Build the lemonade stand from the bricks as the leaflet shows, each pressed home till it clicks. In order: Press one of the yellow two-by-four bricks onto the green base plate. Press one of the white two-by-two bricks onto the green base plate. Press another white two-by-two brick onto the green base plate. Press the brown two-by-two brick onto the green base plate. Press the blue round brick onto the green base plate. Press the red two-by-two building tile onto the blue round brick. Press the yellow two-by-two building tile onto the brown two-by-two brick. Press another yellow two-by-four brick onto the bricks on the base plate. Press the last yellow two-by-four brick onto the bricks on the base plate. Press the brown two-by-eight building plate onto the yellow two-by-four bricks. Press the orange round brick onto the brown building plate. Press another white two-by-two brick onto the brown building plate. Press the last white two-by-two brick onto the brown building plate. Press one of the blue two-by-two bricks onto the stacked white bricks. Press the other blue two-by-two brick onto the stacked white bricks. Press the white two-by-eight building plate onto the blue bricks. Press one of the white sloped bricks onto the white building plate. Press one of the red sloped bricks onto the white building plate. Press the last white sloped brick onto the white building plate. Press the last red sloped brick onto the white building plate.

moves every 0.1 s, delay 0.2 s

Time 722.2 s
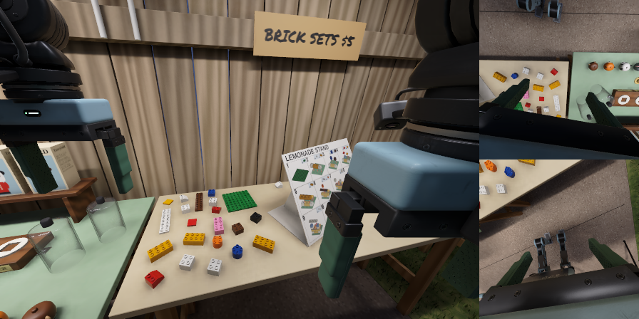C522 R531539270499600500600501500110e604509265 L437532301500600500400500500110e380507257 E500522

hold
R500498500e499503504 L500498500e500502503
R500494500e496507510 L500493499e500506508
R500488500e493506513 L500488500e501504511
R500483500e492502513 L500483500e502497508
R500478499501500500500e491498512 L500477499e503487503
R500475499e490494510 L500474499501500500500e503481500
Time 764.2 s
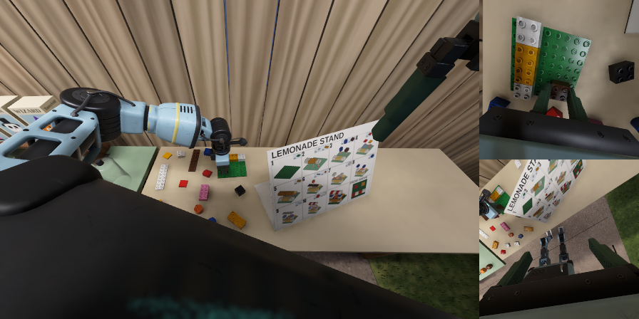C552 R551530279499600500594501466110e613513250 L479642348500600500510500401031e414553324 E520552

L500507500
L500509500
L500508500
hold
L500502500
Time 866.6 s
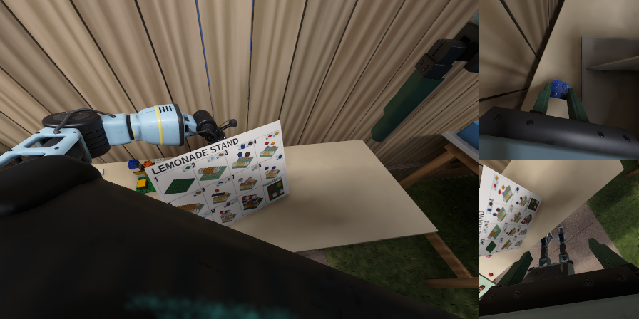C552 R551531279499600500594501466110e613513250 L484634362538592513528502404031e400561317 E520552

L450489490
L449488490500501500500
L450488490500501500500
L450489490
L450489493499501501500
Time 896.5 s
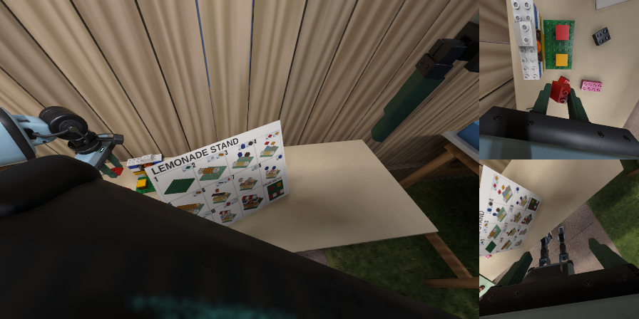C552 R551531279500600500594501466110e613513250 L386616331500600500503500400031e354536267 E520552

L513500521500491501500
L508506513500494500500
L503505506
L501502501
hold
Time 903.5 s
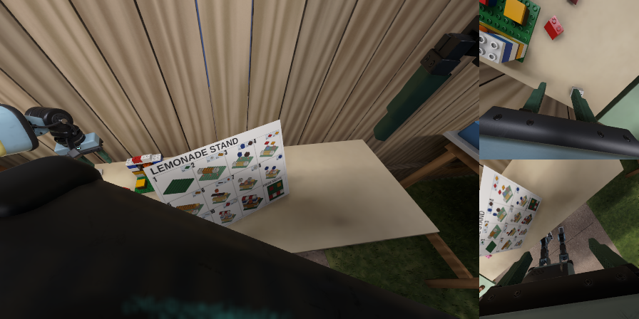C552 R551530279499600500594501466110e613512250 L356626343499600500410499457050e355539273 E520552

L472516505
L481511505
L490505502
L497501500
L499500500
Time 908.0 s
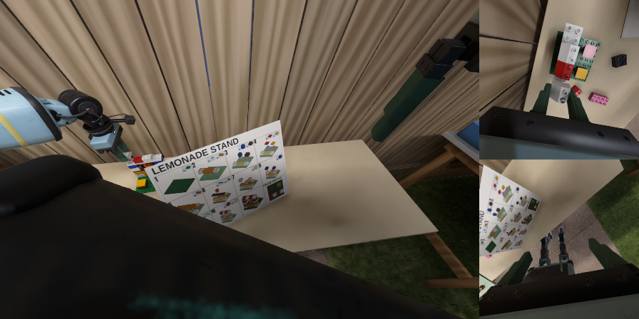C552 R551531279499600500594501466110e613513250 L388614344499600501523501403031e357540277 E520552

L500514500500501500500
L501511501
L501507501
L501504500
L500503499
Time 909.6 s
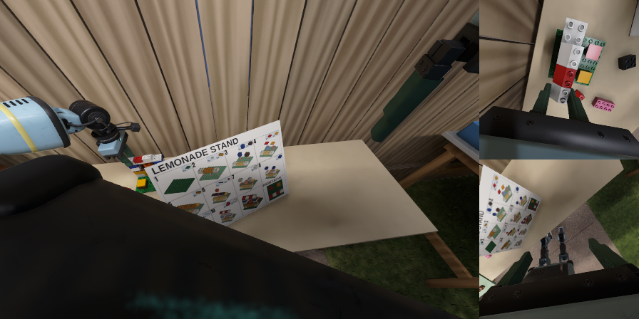C552 R551531279499600500594501466110e613513251 L388622345499600501521501402031e358542279 E520552

hold
hold
hold
L500502500
L500504500500500500512
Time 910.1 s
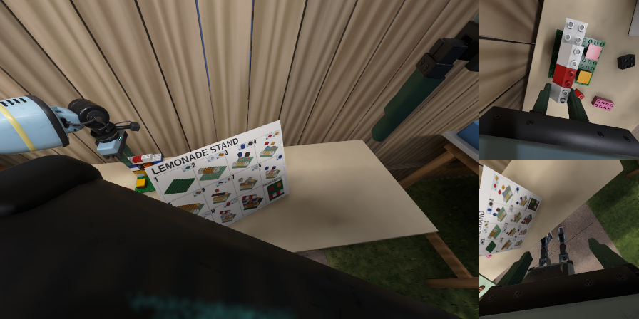C552 R551530279499600500594501466110e613513250 L388621344499600501521501402031e358542278 E520552

hold
hold
hold
L500498500500500500507
L500488500
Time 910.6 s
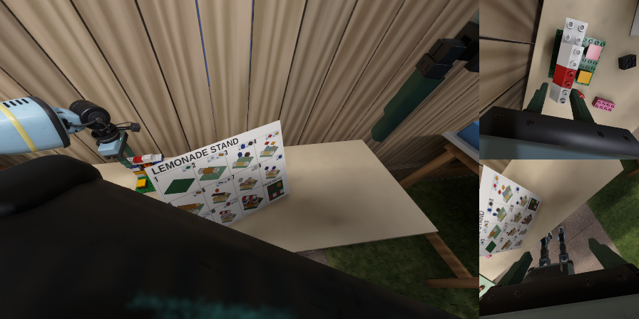C552 R551531279499600500594501466110e613513250 L388622344499600501521501402043e358542279 E520552

L499477497
L494476486500503500500
L489483474499507500500e489489473
L486495466499511500500e489489467
L486509464500514499500e491489467
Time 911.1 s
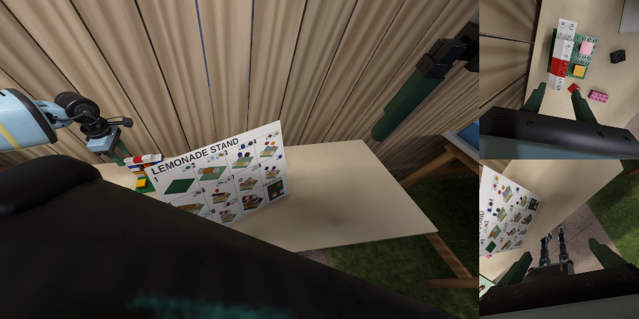C552 R551531279499600500594501466110e613513250 L386614340498600501518501402050e356539275 E520552

L488525472500515499500
L493538482499515500500
L496540490499515500500
L496536492500515500500
L497528493500513500500
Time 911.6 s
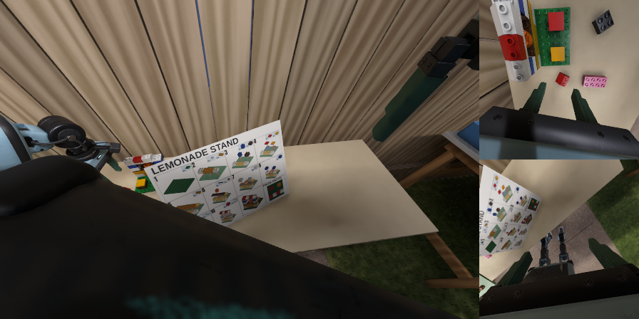C552 R551530279499600500594501466110e613512250 L381624326499600500491500400050e353535263 E520552

L498520495500510500500
L499510497500506500500
L500503499
hold
hold
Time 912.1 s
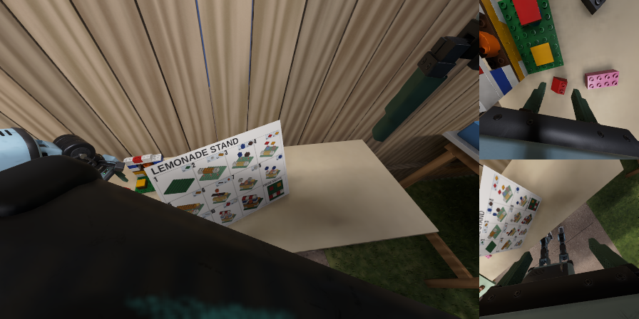C552 R551530279499600500594501466110e613512250 L379636323499600500472500404050e353536266 E520552

L500511500
L500522500
L500522500500499500500
L500516501
L500510500
L501506500
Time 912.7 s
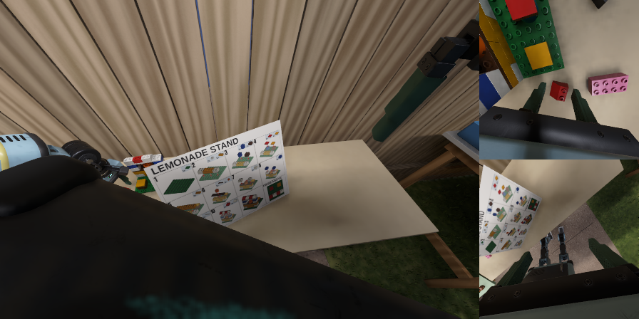C552 R551530279499600500594501466110e613512250 L379642323499600500473499404050e354539270 E520552

hold
L500501500
L500501500500500500460
L500501500500500500460
L500501500500500500460
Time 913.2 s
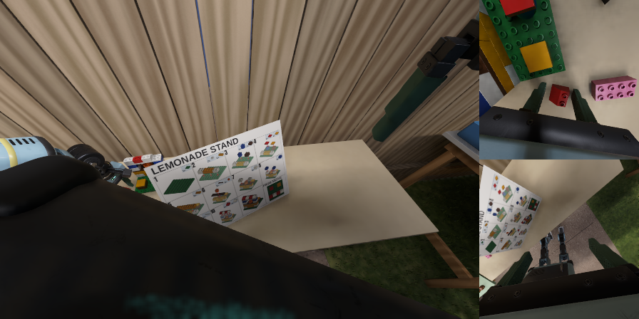C552 R551530279499600500594501466110e613512250 L379646323499600500473500404050e355540271 E520552

L500501500500500500469
hold
hold
L500490500
L501478501
L505466505
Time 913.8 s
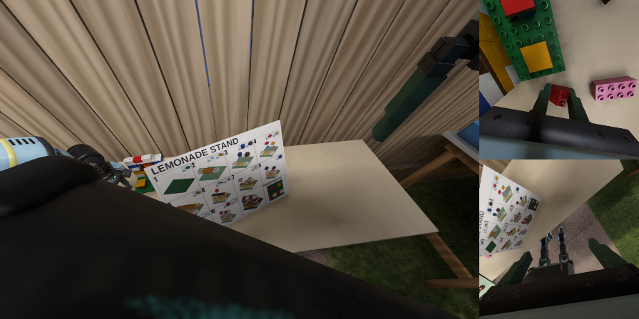C552 R551530279499600500594501466110e613512250 L380646323499600500474500404031e355540271 E520552

L510459508
L512455510e497496490
L514455511e498500493
L518459514500497500500
L522467517499493500500
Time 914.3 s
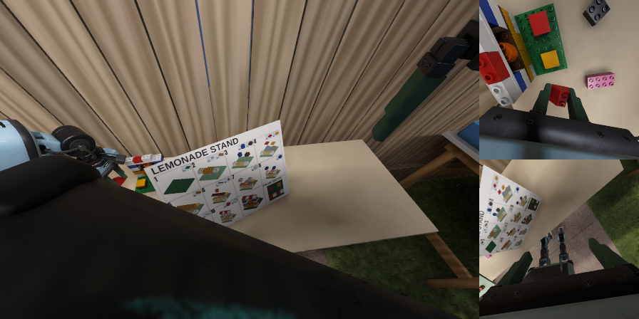C552 R551531279499600500594501466110e613513251 L383627326499600500474500404031e353536266 E520552

L530478524499489500500
L536491529500486500500
L538498530500484500500
L537499529500484500500
L531500524501484500500
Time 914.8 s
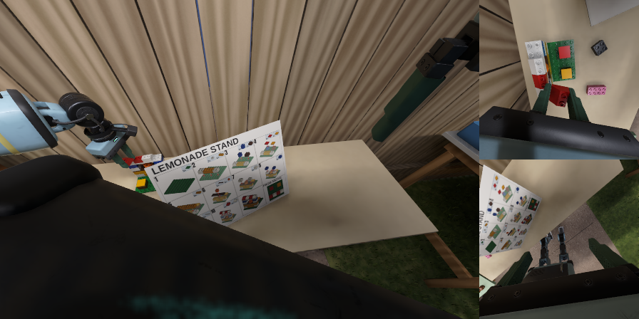C552 R551530279500600500594501466110e613513251 L397612337499600500489500401031e356540275 E520552

L524501519501484500500
L516505513500488500500
L510509507500493500500
L504507503
hold
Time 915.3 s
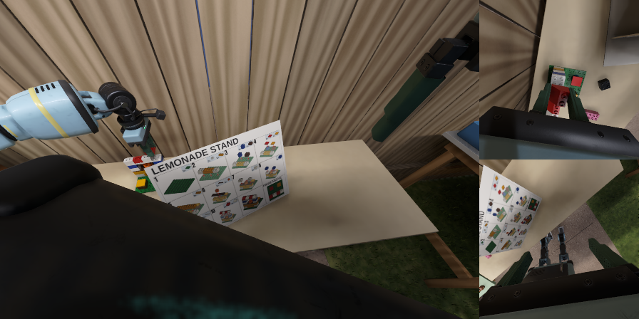C552 R551530279500600500594501466110e613513250 L412613349499600500518500402031e365546291 E520552

hold
hold
L500507500501500500500
L500513500
L499513499
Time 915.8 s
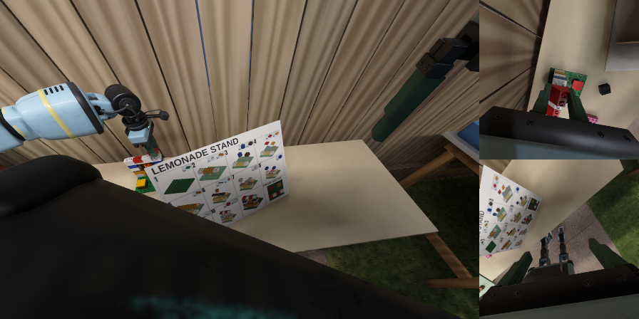C552 R551530279499600500594501466110e613513250 L414615350499600500520501402031e366547292 E520552

L498510499
L499507500
L500505500
L500504500
L500503500
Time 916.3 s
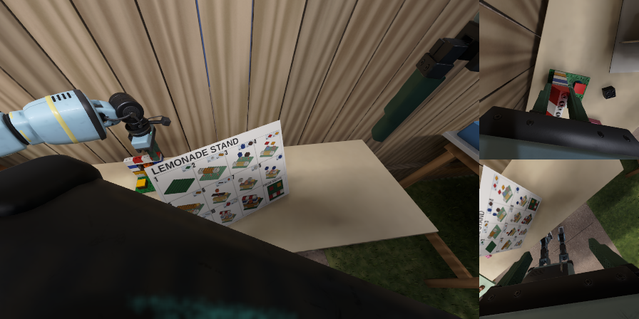C552 R551530279499600500594501466110e613513250 L413621350499600501520501402031e366548292 E520552

L500504500
L500506500
L500509500500500500500
L500511500
L500509500500500500500
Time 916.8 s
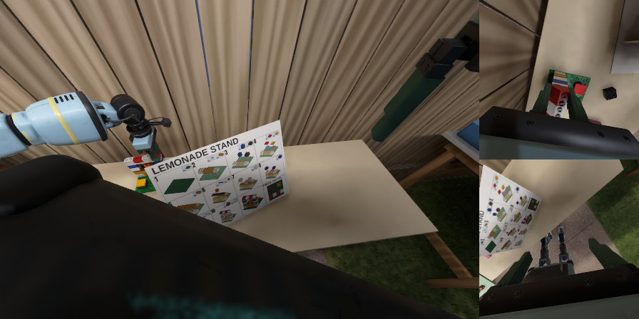C552 R551531279499600500594501466110e613513251 L413622350499600501520501402031e366548292 E520552

hold
L500507500
L500503500
L500499500
L500496500
hold
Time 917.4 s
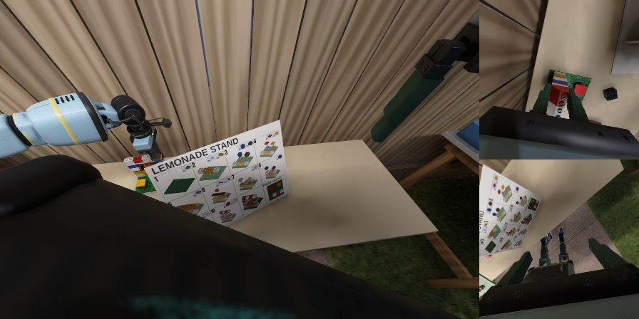C552 R551531279499600500594501466110e613513251 L413622350499600501521502402031e366549292 E520552

L500497500
hold
hold
L500502500
L500504500500500501512
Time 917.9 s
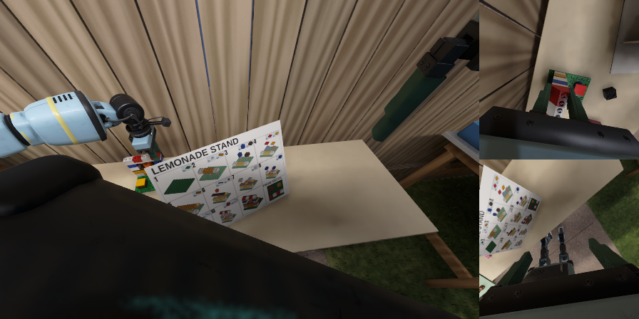C552 R551530279499600500594501466110e613513250 L413621350499600502520502402031e366548292 E520552

hold
hold
hold
L500498500500500500507
L500486499
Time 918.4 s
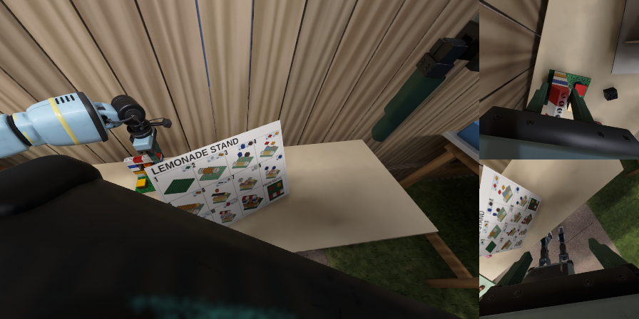C552 R551530279499600500594501466110e613513250 L413622350499600502521502402043e366549292 E520552

L501471498499501500500
L505459494499507499500
L509454489499513499500
L510451484500515500500
L512451483500515500500
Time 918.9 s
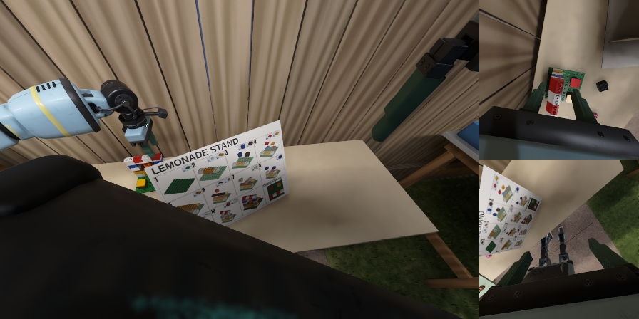C552 R551530279499600500594501466110e613513250 L415608348500600501514501401050e365546291 E520552

L513452483499515500500e500489501
L513453483499516500500
L511459486499515500500
L508469489499514500500
L505483494499509500500
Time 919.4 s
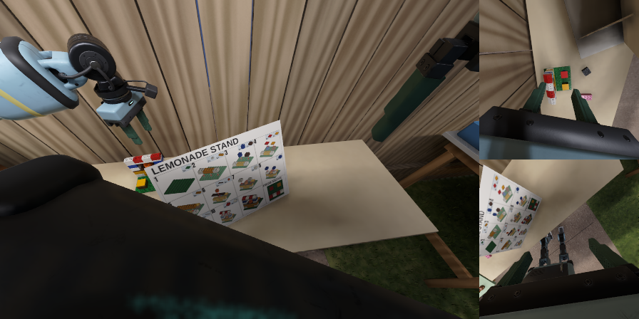C552 R551530279499600500594501466110e613513250 L421582339500600501485501401050e364540289 E520552

L502494498
L500500500
hold
hold
hold
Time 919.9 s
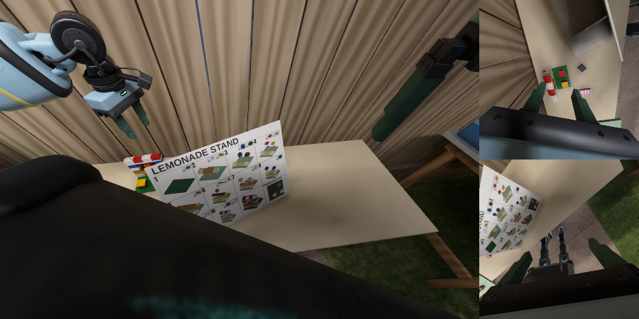C552 R551530279499600500594501466110e613513250 L423575337500600500474500403050e365539291 E520552

hold
hold
hold
hold
hold
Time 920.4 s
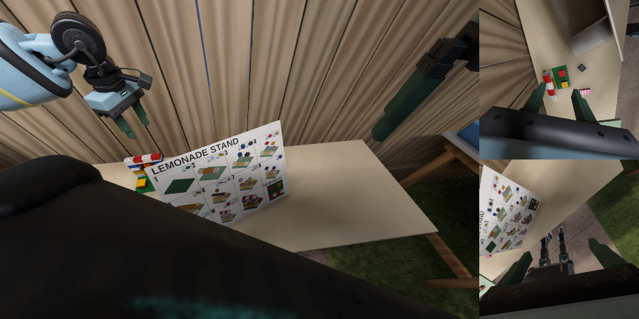C552 R551530279499600500594501466110e613513250 L423576337500600500475500403050e365539291 E520552

done
